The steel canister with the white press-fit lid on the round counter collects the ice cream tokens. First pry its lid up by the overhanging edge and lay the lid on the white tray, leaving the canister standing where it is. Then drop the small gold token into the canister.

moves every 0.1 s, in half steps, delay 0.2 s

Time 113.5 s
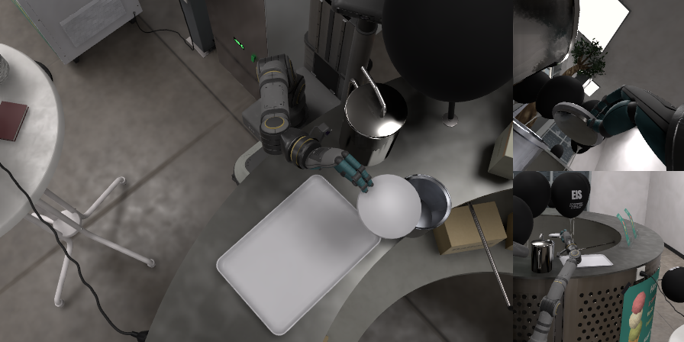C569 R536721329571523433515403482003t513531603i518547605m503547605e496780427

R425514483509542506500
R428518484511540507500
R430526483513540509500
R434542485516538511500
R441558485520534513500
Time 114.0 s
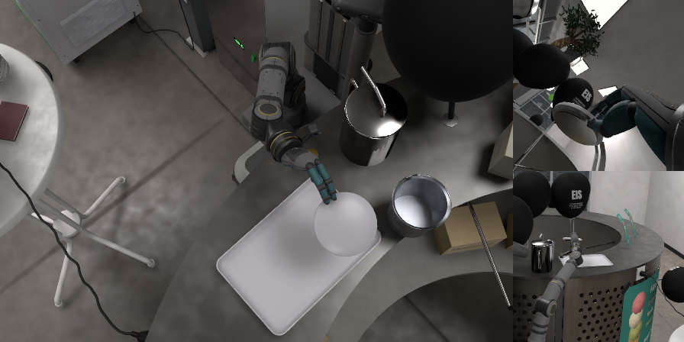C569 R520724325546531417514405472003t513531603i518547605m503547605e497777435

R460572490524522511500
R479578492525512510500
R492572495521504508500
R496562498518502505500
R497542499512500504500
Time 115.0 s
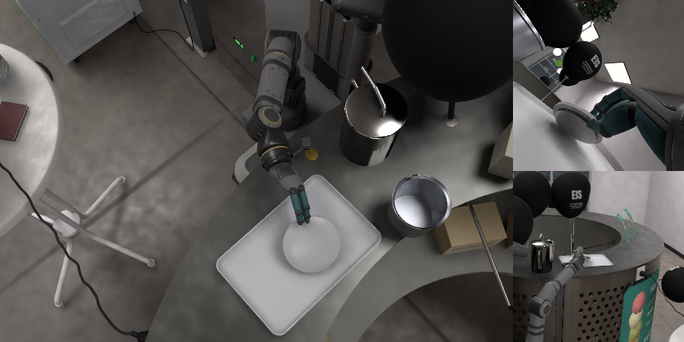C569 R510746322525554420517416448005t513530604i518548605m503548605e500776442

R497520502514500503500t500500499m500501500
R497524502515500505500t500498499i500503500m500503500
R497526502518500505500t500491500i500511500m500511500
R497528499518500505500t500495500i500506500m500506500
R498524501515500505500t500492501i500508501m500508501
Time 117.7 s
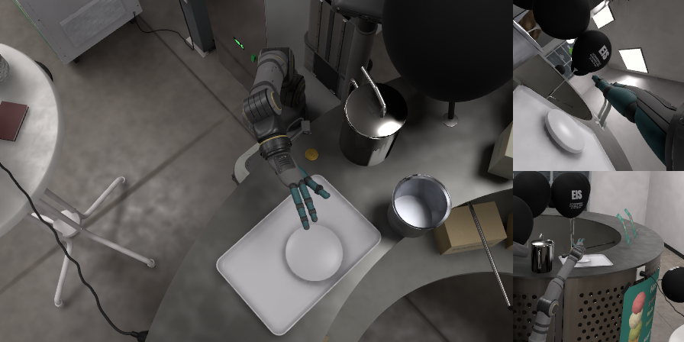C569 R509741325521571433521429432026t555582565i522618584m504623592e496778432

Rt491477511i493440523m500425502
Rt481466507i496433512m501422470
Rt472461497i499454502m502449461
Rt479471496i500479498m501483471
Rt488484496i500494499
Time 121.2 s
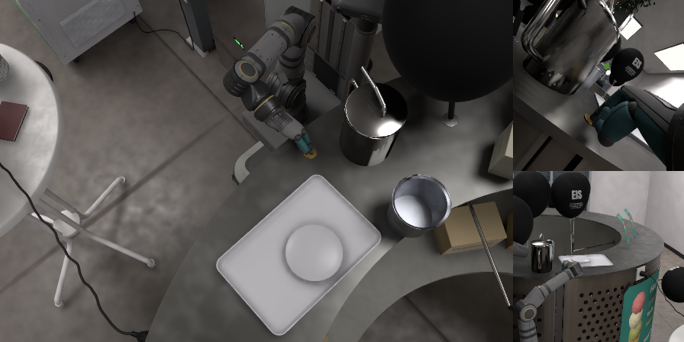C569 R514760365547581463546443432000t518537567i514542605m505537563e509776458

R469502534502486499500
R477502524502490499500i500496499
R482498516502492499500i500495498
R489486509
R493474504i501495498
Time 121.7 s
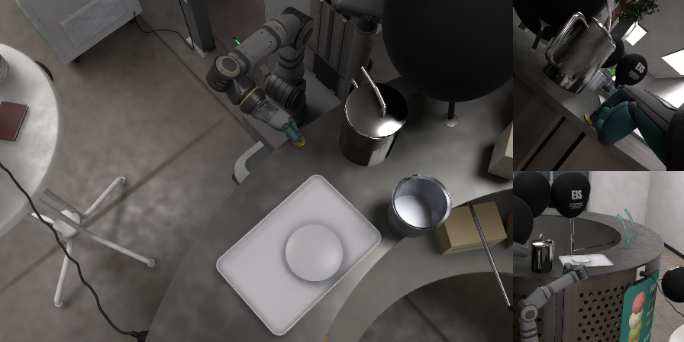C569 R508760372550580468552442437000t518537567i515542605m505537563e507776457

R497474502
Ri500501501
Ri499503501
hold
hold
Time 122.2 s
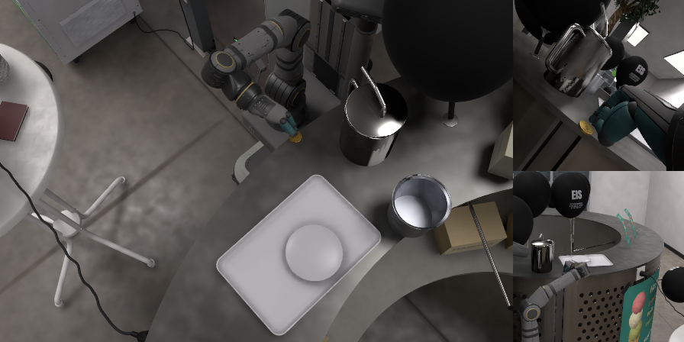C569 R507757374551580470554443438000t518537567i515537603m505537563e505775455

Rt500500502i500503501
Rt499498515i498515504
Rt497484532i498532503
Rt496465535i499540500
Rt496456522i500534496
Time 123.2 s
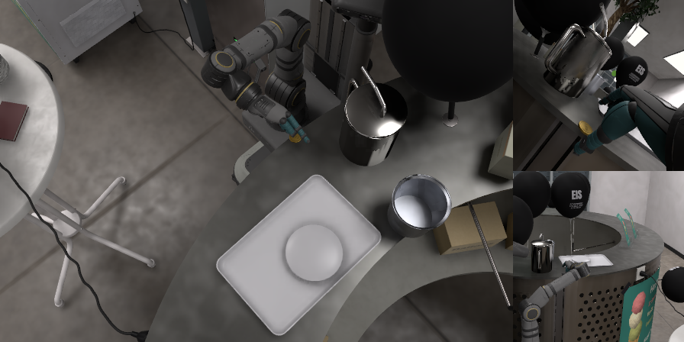C569 R507757374552580470553443438054t513494604i513584605m505537563e505775455

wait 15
Rt500504501i500501500
R497500499t500506501i500498500
R497500499497500499500t500508502i500496501m500500499
R497502499496500498500t500505501i500498500
R497504502495500496500i500499500
R497506502494500494500t500505501i500496501m500500499
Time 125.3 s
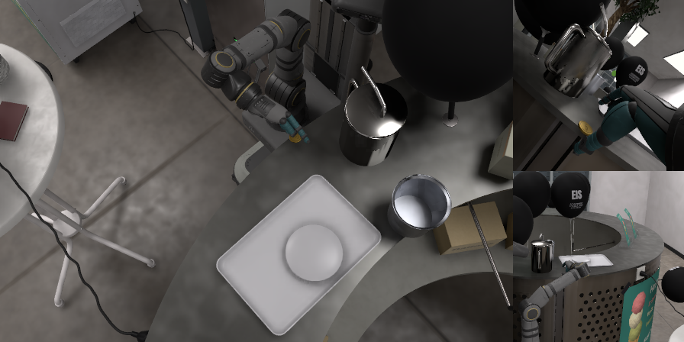C569 R507757373552580470553443438052t513495604i513583605m505537563e505775455

R495506503494500494500t500501500i500499500m501500500
R495506503493500493500t500503500i500496500
R495506503493500493500i500498499m500500501
R495506503490500492500t499505499i500495499
R495508503490500492500t500502500
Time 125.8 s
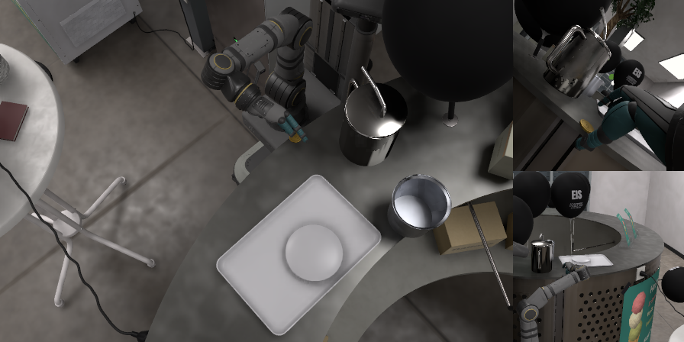C569 R507758374555577467551438441046t513499605i513580606m506537562e507776457

R495510503490500492500t500504500i500495500
R495510503492500491500t500503500i500494500
R495508503492500491500t500506499i500494500
R495508503492498491500t500508500i500494500
R495508503490498492500t500501500i500497500
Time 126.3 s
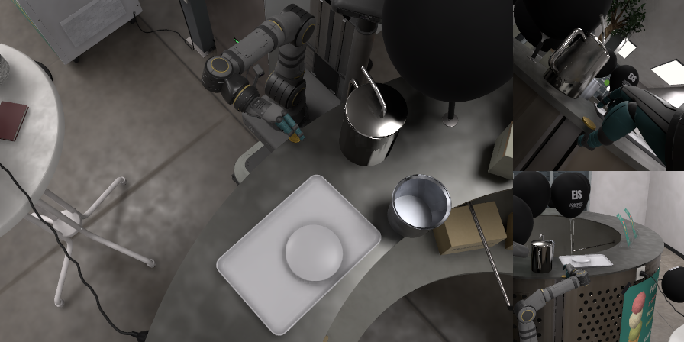C569 R506759374559571461547431445037t513504605i513572605m505537563e509776460

R495508503491500494500t500505500i500492500m500500498
R497506502493500493500t500503500i500496500m500499500
R497506502493500493500t500504500i500495500
R497506502494500494500t500506500i500495500m500500501
R497506502494500494500t500504500
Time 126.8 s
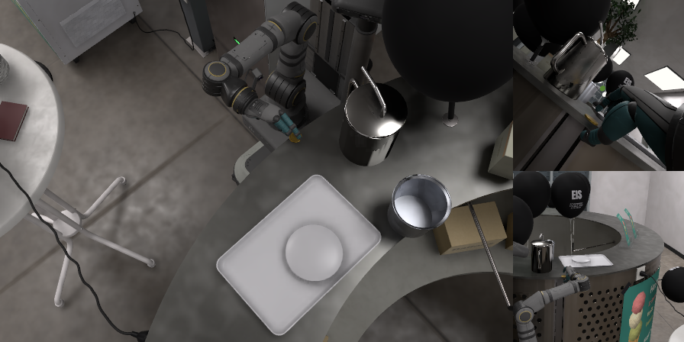C569 R506761375563565457543425450026t513511605i513563605m505537562e510776462

Rt500506500i500496500
Ri500495500
R496502500499500498500t500505500
R496506500t500505500
R497510502t500505500i500497500
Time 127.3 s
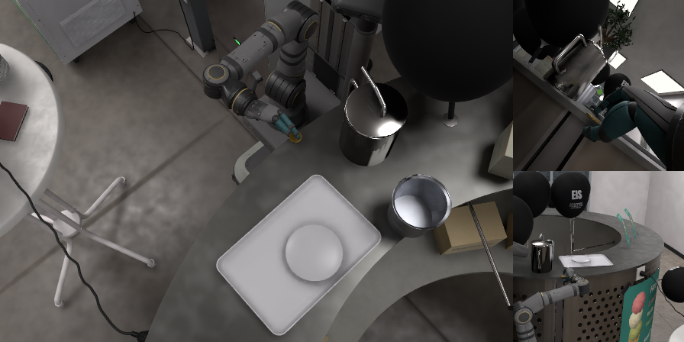C569 R506762375565561455540422453016t513518605i513558605m505537563e511777463

R497508502t500501500i500499500
R495504503t500505499i501494499m500500499
R493502504t500506498i501492498m500500497
R493500504t500506498
R497498502t500504499i501492498m500500497
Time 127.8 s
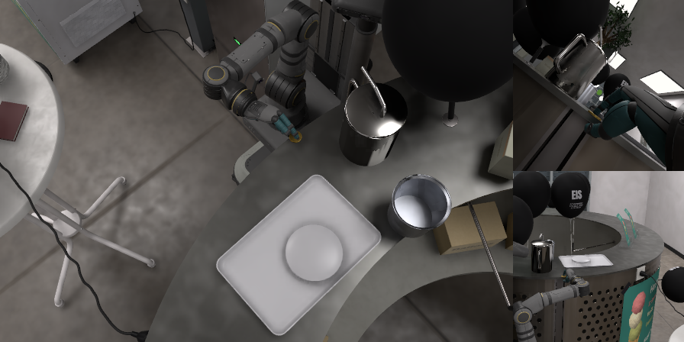C569 R506763375566560455540421453011t513522605i513556606m505537563e511777464

R499496498m500500497
R501494497
R501494497t500501500m500500498
R499494498t500501500i500495499
Ri500496499
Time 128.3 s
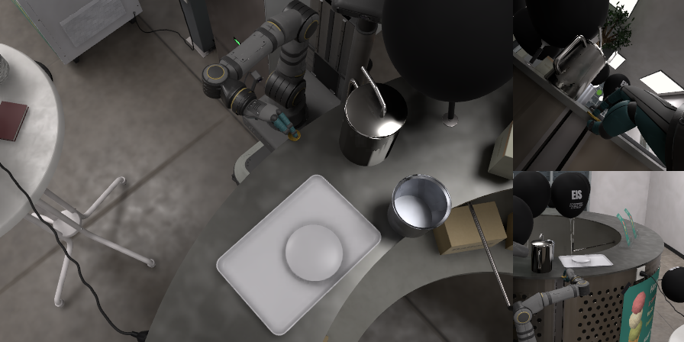C569 R505763376566560455540421453002t514529603i514552605m505537558e511777464

Rt500502500
Rt500503499i500496499m500500499
Rt500505499i501495499
Rt500505498i501494498m500501498
Rt500506498i501492497
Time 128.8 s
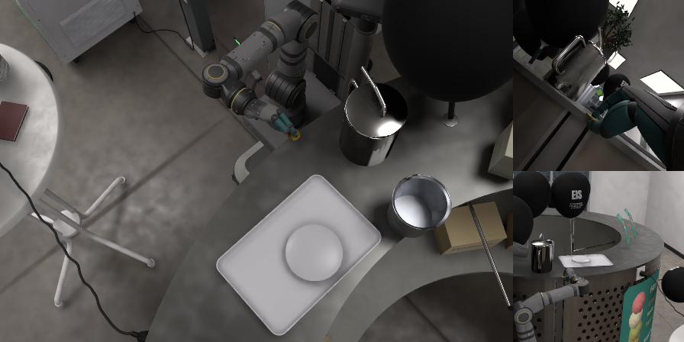C569 R505762376566560455540421453000t513529603i514548604m505537557e511777463

Rt500506498i501491497m500500498
Rm500500498
hold
hold
R498494501
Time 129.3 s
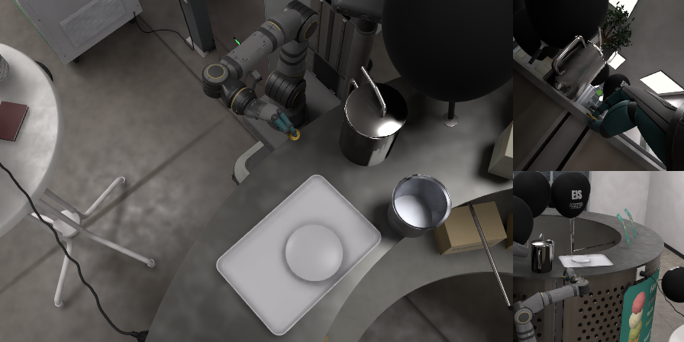C569 R505761376566560455540421453000t513532602i514547604m505537554e511777463

R497484502
R497470499502500496500t501506499i502491497
R500460496507500493500t501507498
R506448487513500487500
R514442477519500481500t501508498
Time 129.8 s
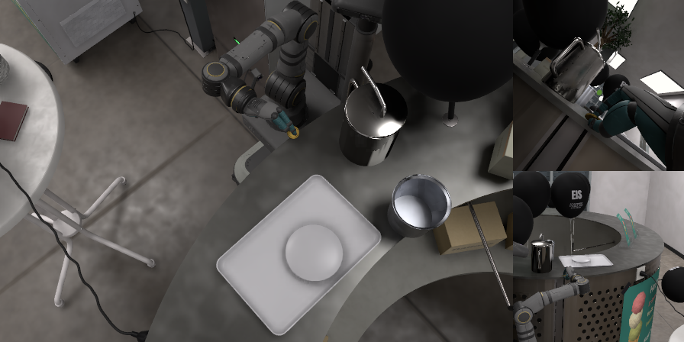C569 R505759376566560455540421453000t513532603i514544604m505537553e510777463

R524440466524500475500
R530442457530500469500i500493497
R536446451534500467500i500492497
R538452448532502465500
R540456447532502465500
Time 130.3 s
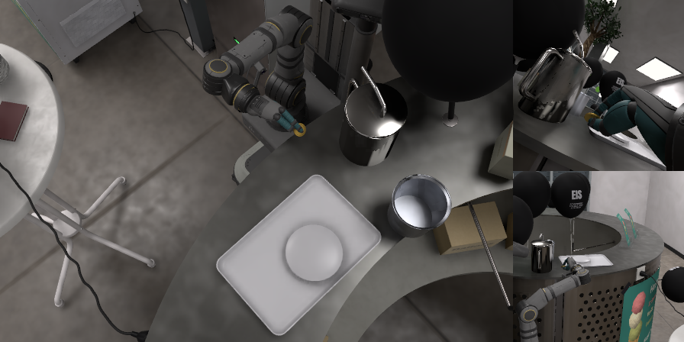C569 R509748371574557464529425441000t513533603i515544604m505537553e506776458

R541460445532502465500
R544460446532502465500t502508497i502491497
R544462446534502467500
R545462448534502467500
R547466447534500467500
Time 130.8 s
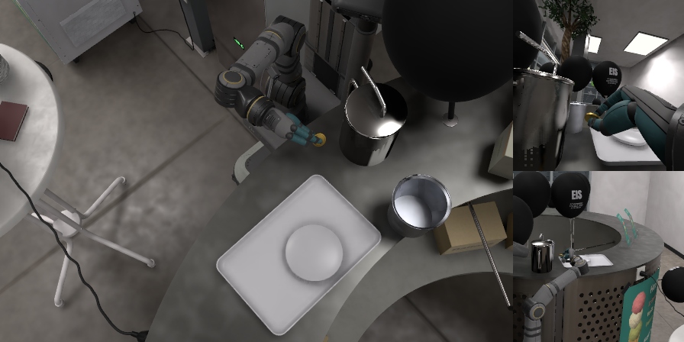C569 R519738360587544477511437423000t513533603i514544604m505537553e502775450

R548468446532502465500
R553470445532502465500
R558472446532502465500
R566476444534502467500
R580484443532502468500
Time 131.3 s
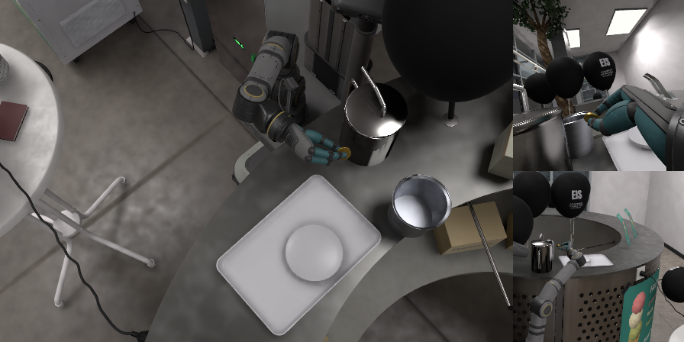C569 R530730348595527485498457410000t513533603i515544605m505537553e499776440

R591494442532502468500
R596502446525502472500
R594508450519500478500t502509497
R582510458511500488500
R566512463
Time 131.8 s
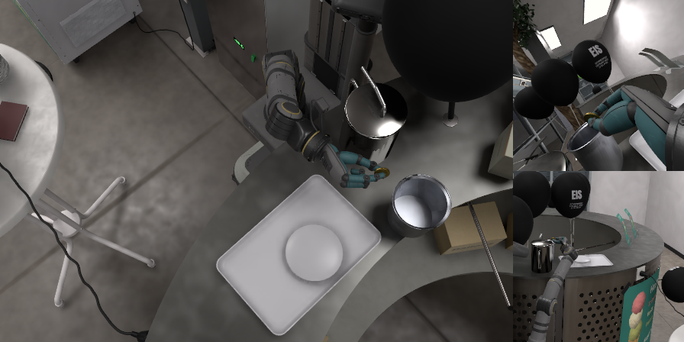C569 R548727336599507489490482402000t513533603i515544605m505537553e499779428

R549510473
R533508481
R518504491
hold
hold
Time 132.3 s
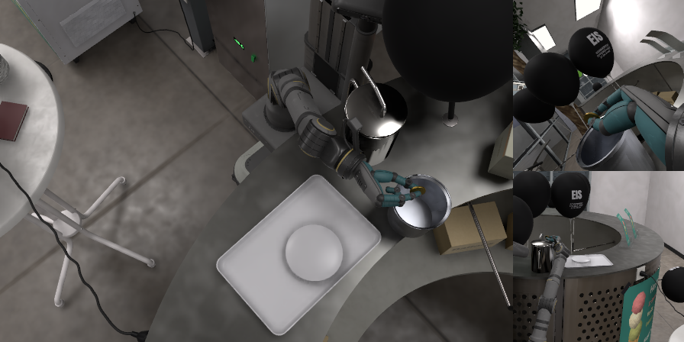C569 R562729328599503489489487401000t514533603i515544605m505537553e505784418

R497498502
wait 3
Rt501505499i500495498
Rt500501500i500499500
Rt500499500i500501500
Rt500498500i500502500
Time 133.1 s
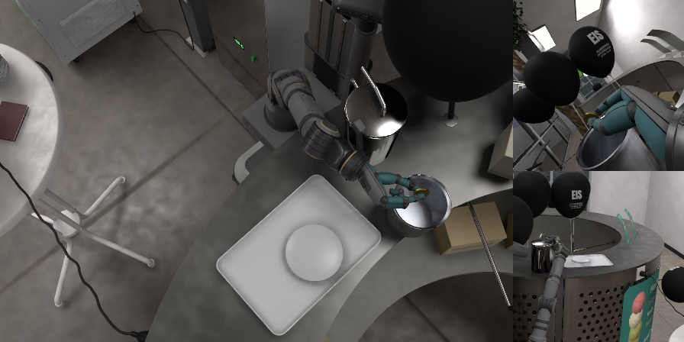C569 R564729328599503489489487401000t514533603i515544605m505537553e506785417

Rt500498500i500502500
Rt500497500i500503500
Rt500491500i499510500m500499503
Rt500491500i499511500m500500505
Ri498509500m500500506
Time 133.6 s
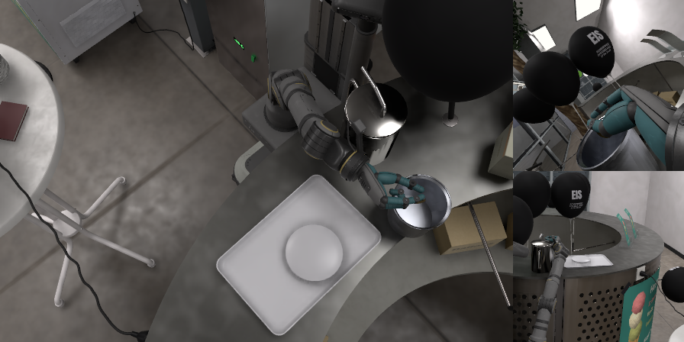C569 R563729328599503489489487401000t513530604i515547605m505537553e506785417

Rt500496500m500500505
Ri499502500m500500504
Rm500499503
R489496502t500496500i500503500m500500502
R478492507
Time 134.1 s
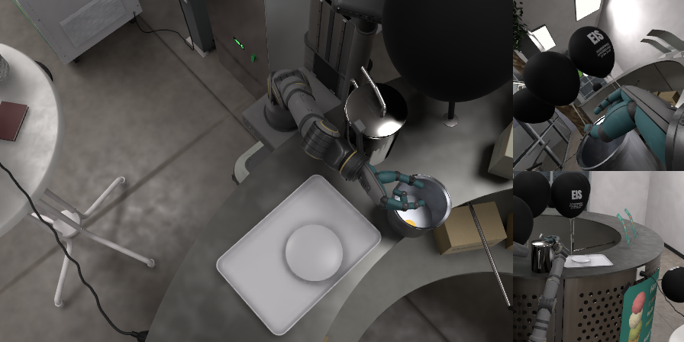C569 R563729328599503489489487401013t513521604i513558605m505537560e506785417

R461488510500502500500t500493500i500506500
R445484514t500494500i500506500
R429484514500506500500t500494500i500505500
R414484514500510500500t500491500i500509500
R406486512500514500500t500495500i500504500
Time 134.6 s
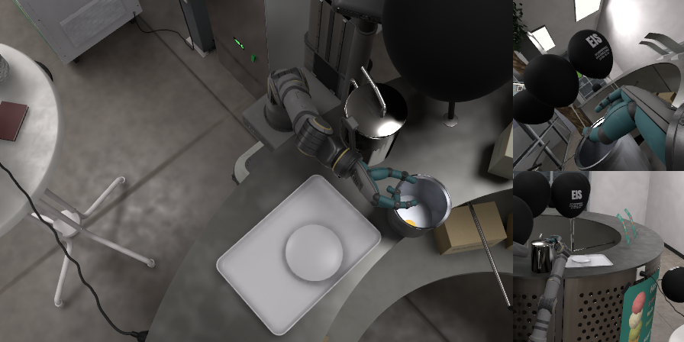C569 R559728329599503488488487401022t513515604i513564605m505537562e504784419

R403488512500516500500t500492500i500508500
R408490508500516500500t500497500i500502500
R415492509500516500500t500493500i500507500
R429494507500514500500t500497500i500502500
R442494506500510500500t500493500i500508500
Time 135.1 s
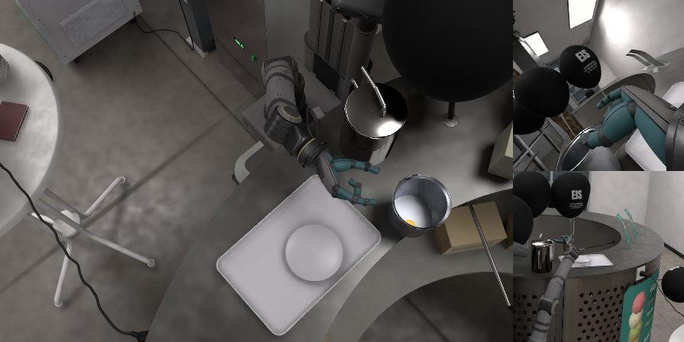C569 R540725331598503479479487403036t513506604i513573605m505537562e498780427

R460496504500508500500t500489500i500511499
Rt500488499i500513498
R491498501t500491499
hold
Ri500501500
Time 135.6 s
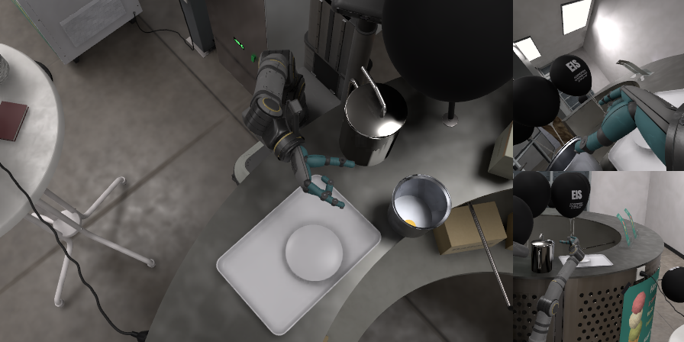C569 R528724332596503471472487405054t513494604i513585605m505537562e497779430

hold
hold
R497508502e503510501
R497524502e503524501
R498538501e502540499
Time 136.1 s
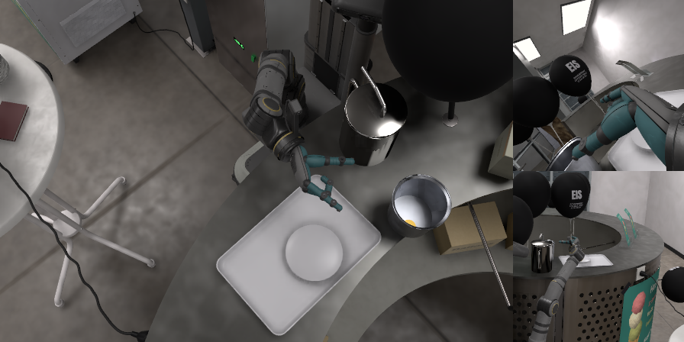C569 R528724332596503471472487405061t513489603i513589604m505537562e497779430

R498542501e499544498
R497530499e499534498
hold
hold
hold
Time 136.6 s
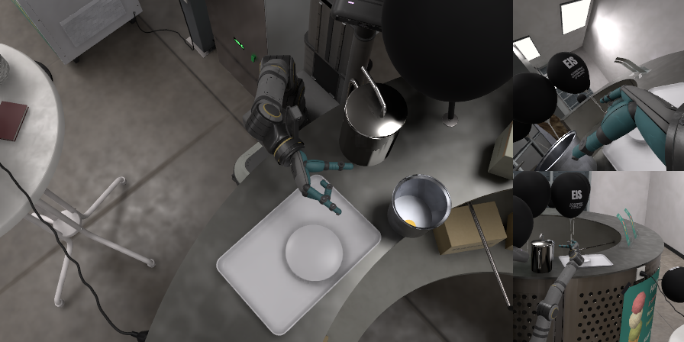C569 R529731332596503471472487405060t513489603i513589604m505537562e497786430

hold
R497500502
hold
hold
hold
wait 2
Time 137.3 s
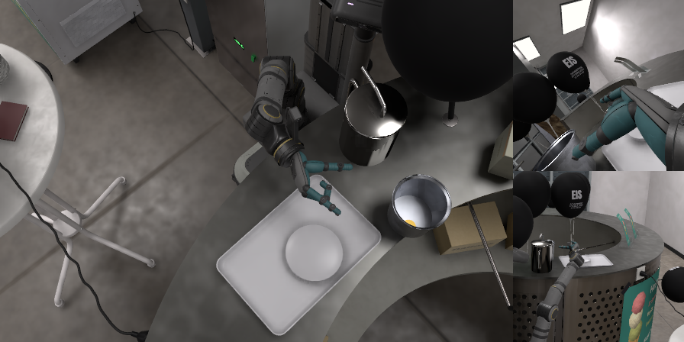C569 R528731332596503471472487405060t513489603i513589604m505537562e497786430

hold
hold
hold
hold
hold
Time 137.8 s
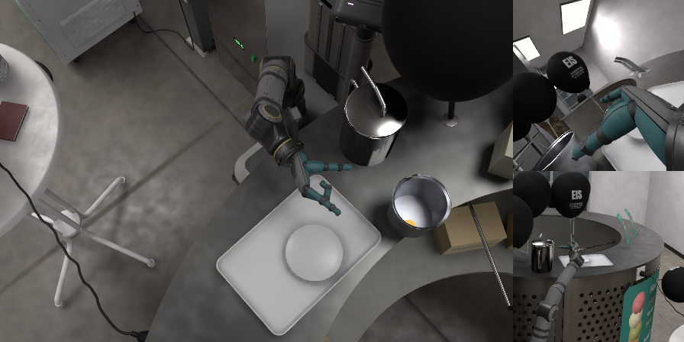C569 R528731332596503471472487405060t513489603i513589604m505537562e497786430

done
